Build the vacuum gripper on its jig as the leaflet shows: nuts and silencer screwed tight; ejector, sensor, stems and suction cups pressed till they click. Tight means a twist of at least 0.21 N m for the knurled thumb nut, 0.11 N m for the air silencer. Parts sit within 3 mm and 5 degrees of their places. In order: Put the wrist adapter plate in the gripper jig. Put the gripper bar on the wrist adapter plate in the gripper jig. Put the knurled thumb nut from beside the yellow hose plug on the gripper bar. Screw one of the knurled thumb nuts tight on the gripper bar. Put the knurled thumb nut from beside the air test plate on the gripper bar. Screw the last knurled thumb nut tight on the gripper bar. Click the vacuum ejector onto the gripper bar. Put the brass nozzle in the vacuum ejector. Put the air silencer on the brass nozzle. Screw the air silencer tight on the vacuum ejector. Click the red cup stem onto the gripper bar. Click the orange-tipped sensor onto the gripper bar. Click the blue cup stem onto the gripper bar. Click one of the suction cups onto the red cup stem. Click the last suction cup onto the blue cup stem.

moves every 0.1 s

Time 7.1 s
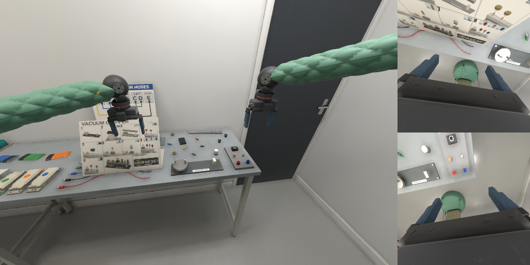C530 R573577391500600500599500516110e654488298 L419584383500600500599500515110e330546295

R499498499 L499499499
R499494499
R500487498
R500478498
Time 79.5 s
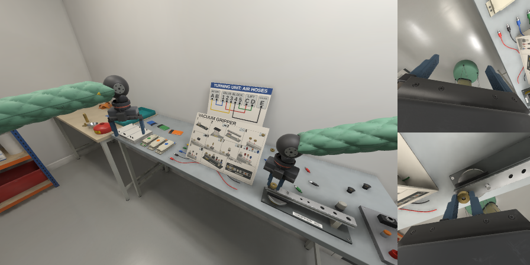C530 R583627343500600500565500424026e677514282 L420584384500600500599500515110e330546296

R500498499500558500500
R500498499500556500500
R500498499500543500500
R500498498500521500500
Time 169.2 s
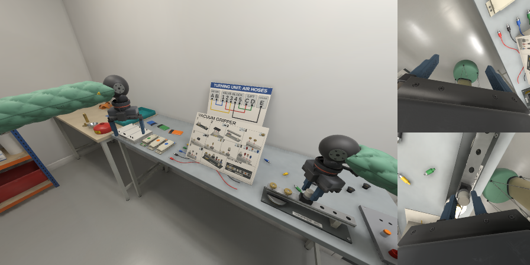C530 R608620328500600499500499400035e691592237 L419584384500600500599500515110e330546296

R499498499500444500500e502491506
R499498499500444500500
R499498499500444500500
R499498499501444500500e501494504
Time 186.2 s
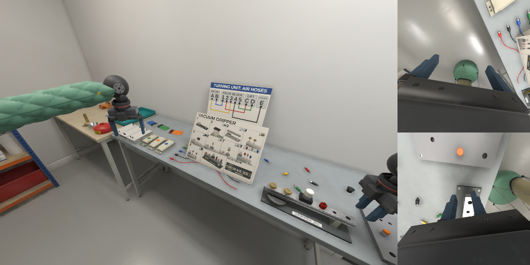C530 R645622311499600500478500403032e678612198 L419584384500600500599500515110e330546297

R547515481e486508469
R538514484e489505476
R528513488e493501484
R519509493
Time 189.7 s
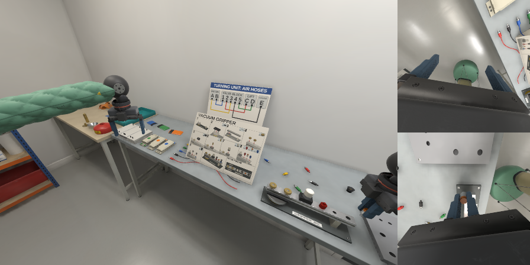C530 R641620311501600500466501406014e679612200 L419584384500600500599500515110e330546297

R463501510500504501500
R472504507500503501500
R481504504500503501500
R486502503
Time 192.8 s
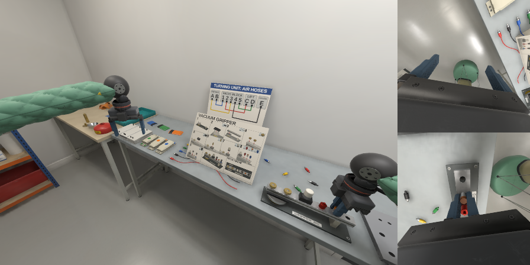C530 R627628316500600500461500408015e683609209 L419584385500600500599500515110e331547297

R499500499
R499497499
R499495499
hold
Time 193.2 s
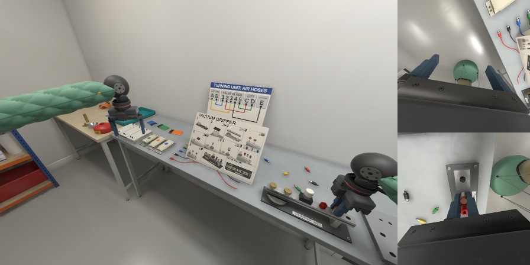C530 R627627316500600500461500408014e683609209 L419584384500600500599500515110e330546297

hold
R499496499500500500514
hold
hold
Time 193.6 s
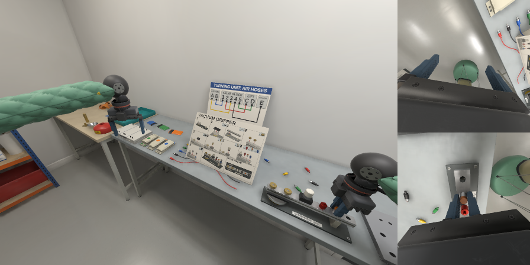C530 R627627316500600500461500408028e683609209 L419584384500600500599500515110e330546296

R499498499
hold
hold
hold
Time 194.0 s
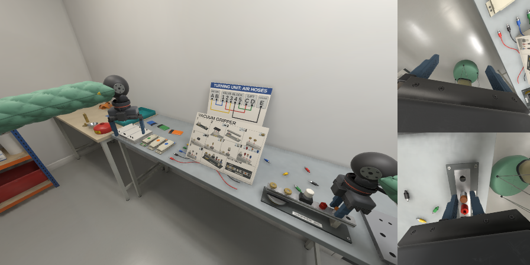C530 R627627316500600500461500408028e683609209 L419584384500600500599500515110e330546296

hold
R499492498
R499486498
R501483498
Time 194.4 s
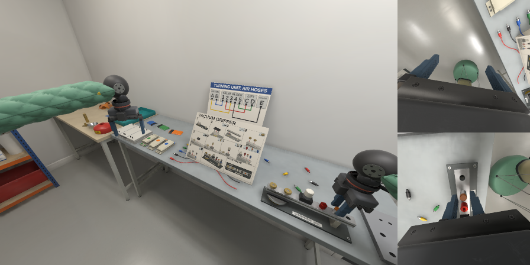C530 R627624315500600500461500408028e683609210 L419584384500600500599500515110e330546296

R503483496500500500509e503495505
R510485491e500498495
R518489484
R527495476
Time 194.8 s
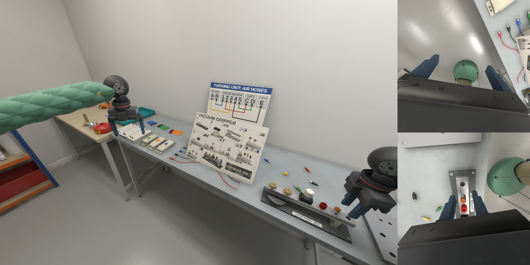C530 R631619312500600500461500408037e682610206 L419584384500600500599500515110e330546296

R532499472
R537503469
R541506467e479511455
R543509464e476509453
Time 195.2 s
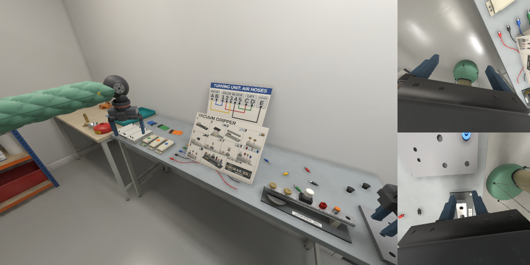C530 R648621298499600500461500408037e672618188 L419584384500600500599500515110e330546297

R543511464e476506455
R539512467
R535512471
R527512477
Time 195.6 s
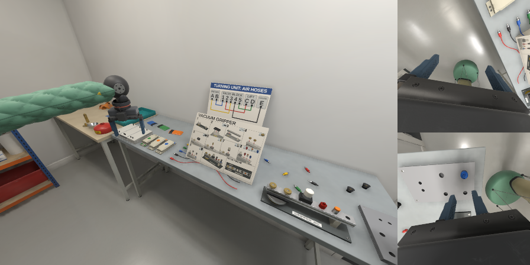C530 R664626286499600500461500408037e662620171 L419584385500600500599500515110e330547297

R520511482
R514507488
R509504492
R505502495
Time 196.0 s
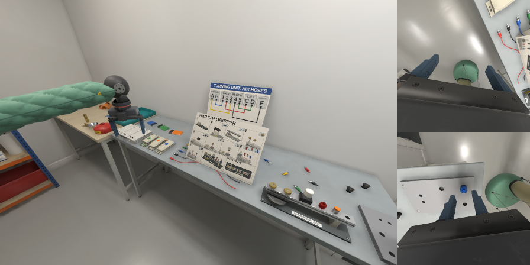C530 R669630282500600500461500408037e658621166 L419584385500600500599500515110e330547297

R502502496
hold
hold
hold
R499504500
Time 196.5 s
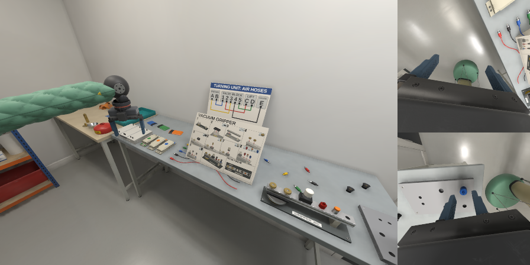C530 R670631281500600500461500408037e657621165 L419584385500600500599500515110e330547297

R498511500
R498518499
R499520499
R499517499501500500500
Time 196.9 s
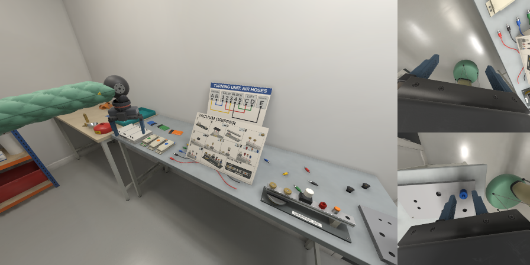C530 R670638281500600500461500408037e655623163 L419584385500600500599500515110e330547297

R499511499
hold
hold
hold
R500499499500500500463
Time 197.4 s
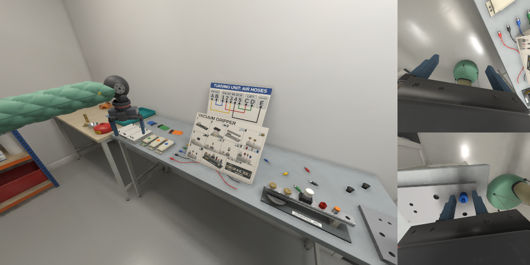C530 R669641281500600500461500408037e653624162 L419584385500600500599500515110e330547297

hold
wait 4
R499498499
hold
hold
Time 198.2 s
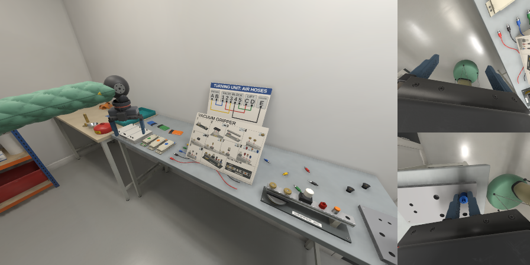C530 R670641281500600500461500408018e653624162 L419584385500600500599500515110e330547297

R499493499
R499486499e507494504
R497478501
R493473504
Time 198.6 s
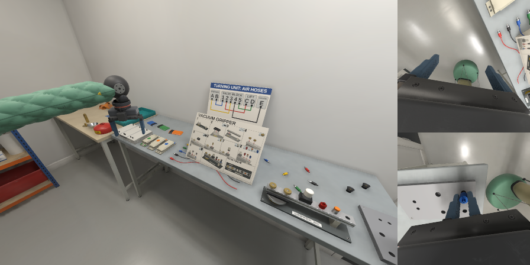C530 R669636282500600500461500408018e655623163 L419584385500600500599500515110e330547297

R484472511
R477474518
R470477524
R465480528
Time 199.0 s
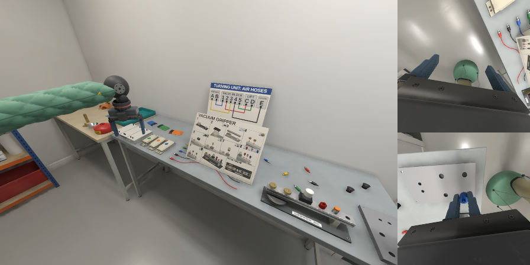C530 R661626289500600500461500408018e663621173 L419584385500600500599500515110e330547297

R462484530e533476538
R460489531e536463536
R462494529e530470539
R465497527e523482540
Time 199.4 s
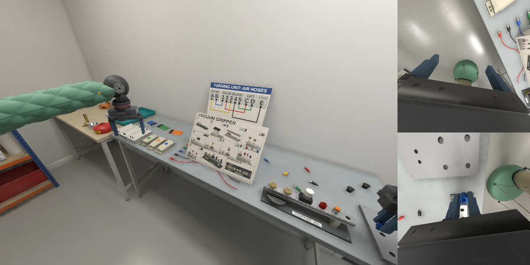C530 R645622302500600500461500408018e675611188 L419584384500600500599500515110e330546297

R473501521
R480503515
R486503510
R489501507
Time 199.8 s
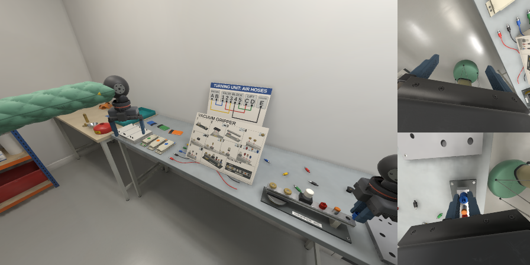C530 R637623309500600500461500408018e680608197 L419584384500600500599500515110e330547296

R493500503
R496500501
hold
hold
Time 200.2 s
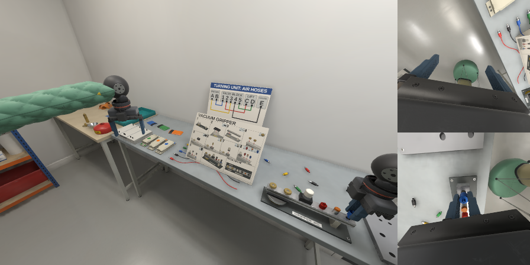C530 R635624310500600500461500408018e681607199 L419584384500600500599500515110e330547297

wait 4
R499499499
R499500499
R499501499
R500502499
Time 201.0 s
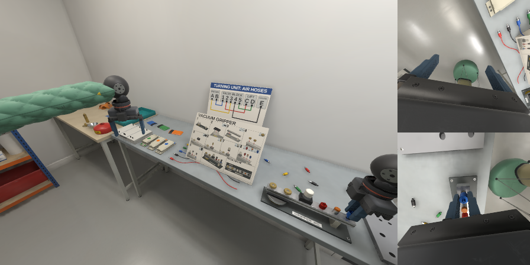C530 R635625311500600500461500408018e681607199 L419584384500600500599500515110e330547297

R500503499
R499504499
R499504499
R499505499
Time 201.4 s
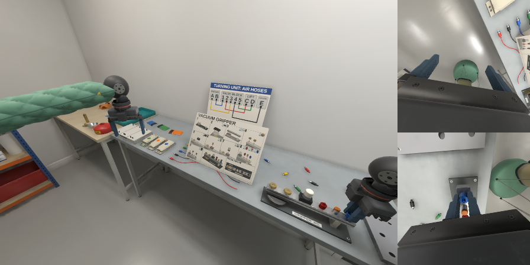C530 R635627311500600500461500408018e680608199 L419584384500600500599500515110e330547297

R499503499
hold
R499499499
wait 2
R499501499
R499504499
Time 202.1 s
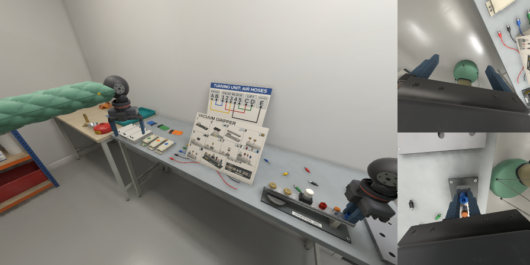C530 R635628311500600500461500408018e680608198 L419584384500600500599500515110e330547297

R499506499
R499508499
R499509499
hold
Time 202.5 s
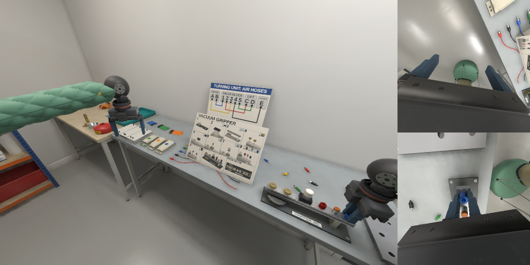C530 R635629311500600500461500408019e681608199 L419584385500600500599500515110e331547297

R499504499
R499500499
R499497499
R499495499
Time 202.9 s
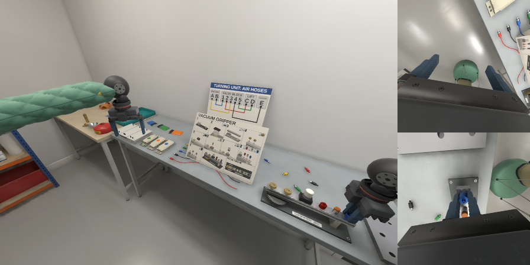C530 R635628311500600500461500408018e680608198 L419584385500600500599500515110e330547297

hold
hold
R499496499500500500514
hold
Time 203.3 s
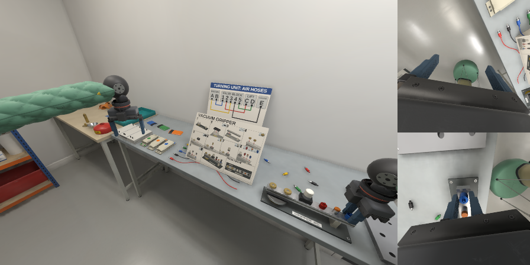C530 R635628311500600500461500408032e680608198 L419584384500600500599500515110e330547296

hold
hold
hold
hold
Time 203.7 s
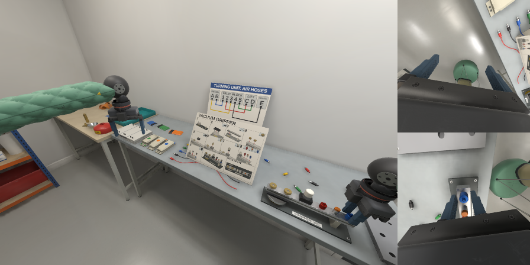C530 R635628311500600500461500408032e680608198 L419584384500600500599500515110e330547297

hold
hold
R499492499e505493506
R499484499
R501477500
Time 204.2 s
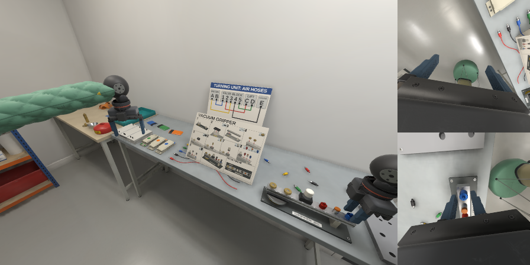C530 R635625311500600500461500408032e681607199 L419584384500600500599500515110e330546297

R505476503500500500512
R513482510500499500500
R522489518
R531496525500497500500
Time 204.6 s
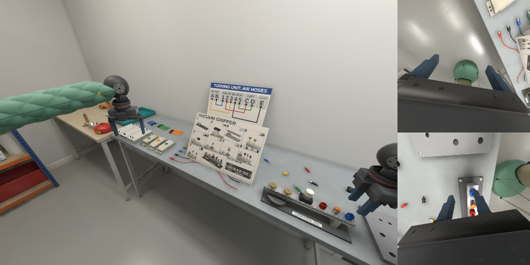C530 R642618316500600500462500408044e683606204 L419584384500600500599500515110e330546297

R536502528500496499500e509487518
R541508532501495499500e509484517
R545512535501495500500
R548515538501494500500
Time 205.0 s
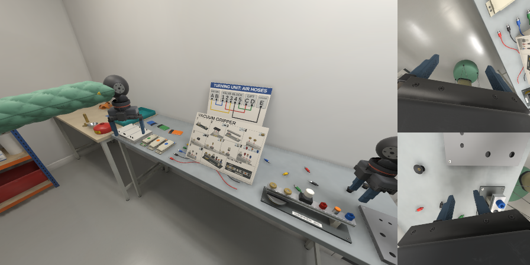C530 R656621328499600500468500405044e686601210 L419584384500600500599500515110e330546296

R549518539500494499500
R545520536500495499500e509482526
R540520532501496499500e508482524
R530517523501497499500e505489520
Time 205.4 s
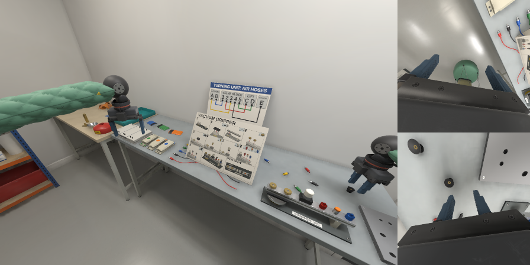C530 R675630343499600499475499403044e688595219 L419584384500600500599500515110e330546296

R522515517501498499500e502499517
R516510512501498499500e500505516
R511506508e500505512
R506504505
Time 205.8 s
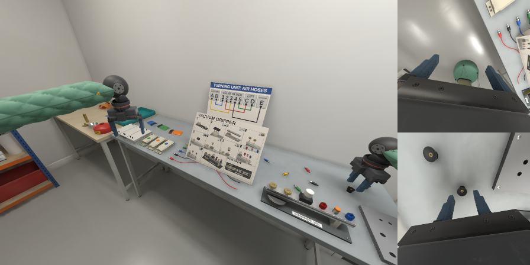C530 R683635349500600500477500403044e689597223 L419584384500600500599500515110e330546296

R502502502
hold
R500499499
hold
hold
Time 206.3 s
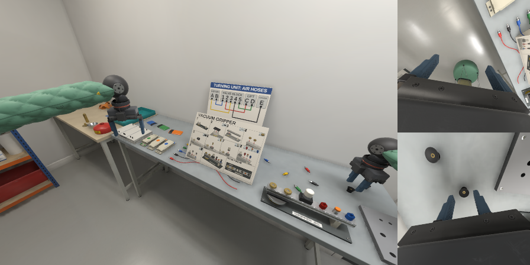C530 R684636350500600500477500403044e689597224 L419584384500600500599500515110e330546296

R499504498
R499510498
R499515498
R499516499
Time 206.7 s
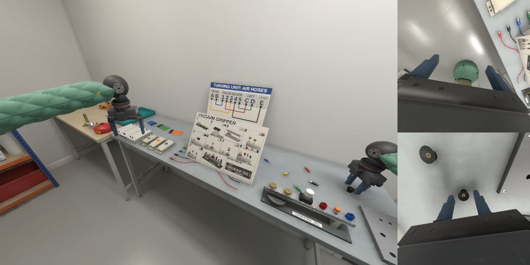C530 R684641349500600500477500403044e688598223 L419584384500600500599500515110e330546296

R499514499
R499509499
hold
hold
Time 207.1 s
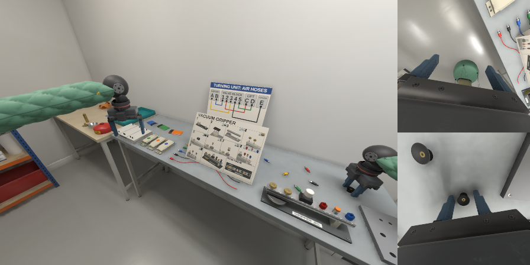C530 R684645349500600500477500403044e688599223 L419584384500600500599500515110e330546296

hold
R500498499500500500471
hold
hold
hold
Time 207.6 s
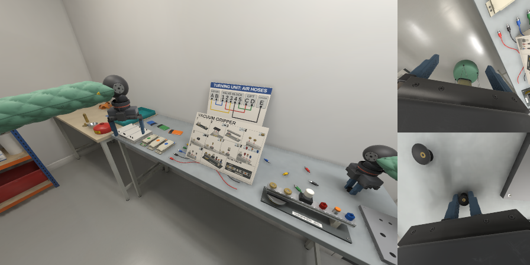C530 R684645349500600500477500403021e688599223 L419584384500600500599500515110e330546296

hold
hold
R499498499500500500495
hold
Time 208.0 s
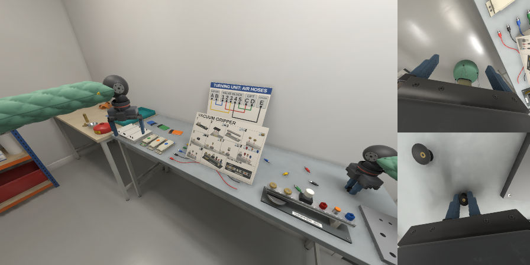C530 R684645349500600500477500403018e688599223 L419584384500600500599500515110e330546296

hold
hold
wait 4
R498492499
R495484497
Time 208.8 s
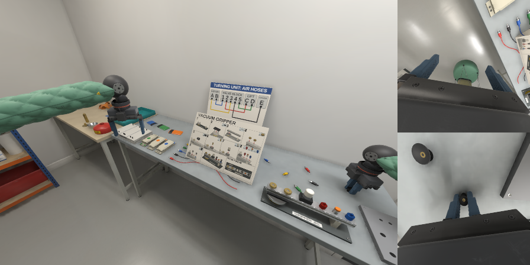C530 R684644349500600500477500403018e688599223 L419584384500600500599500515110e330546296

R486478493e501496501
R476475488e500499499
R466474484e500500496
R460475480e499503497
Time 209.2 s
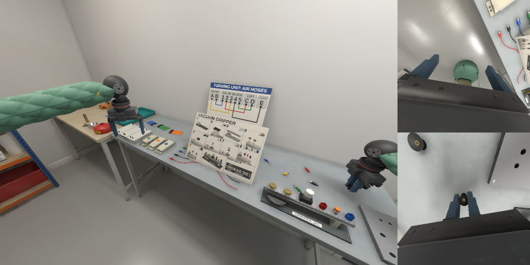C530 R675635346500600500477500403018e688600221 L419584384500600500599500515110e329546296

R453475477e499502496
R449475476e499502499
R445477475
R442478473e501500502
